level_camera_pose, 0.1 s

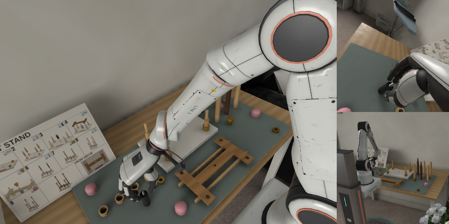R -153 684 374, 0 100 0, -94 0 -34, 32, tips 21 39 177, 34 90 179, 9 94 178, -14 57 93, -31 56 84. Base. Camera 781, -6 65 76, 100 9 0
R462671344500600500406500466032t500500500i500500500m500500500r500500500l500500500 B500500500

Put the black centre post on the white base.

R462675344500600501406500466022t500505500i499492500m500495500l501500500
